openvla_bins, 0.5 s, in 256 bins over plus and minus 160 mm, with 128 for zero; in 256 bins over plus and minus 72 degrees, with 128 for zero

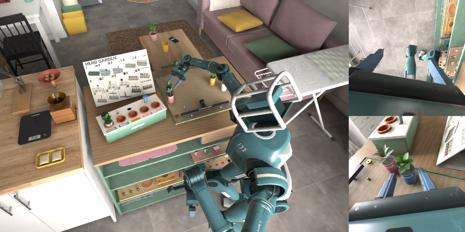R -19 -213 1658, -56 83 -6, -76 -48 44, 54. L 72 354 1018, 2 67 75, 3 -75 66, 110. Base. Camera 1174, -2 -67 -75

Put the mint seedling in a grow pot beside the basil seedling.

119 141 127 128 129 127 126 128 128 128 128 128 128 255 128 128 128
